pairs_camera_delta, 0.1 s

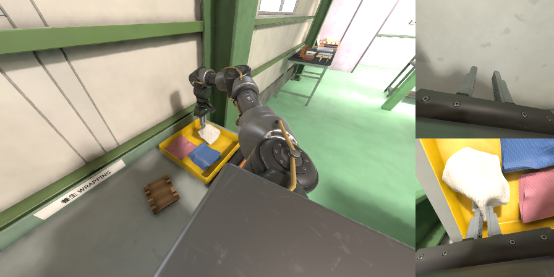R -29 -97 873, 0 74 67, -59 54 -60, 10. L -497 482 125, -1 74 67, -87 33 -37, 31. Base. Head -58 42. Camera 624, 0 -74 -67

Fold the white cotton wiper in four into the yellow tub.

R: position x=+2 y=-2 z=-4 rotation rx=-0.1 ry=+0.0 rz=-0.1 grip=-5 | L: position x=+0 y=+0 z=+0
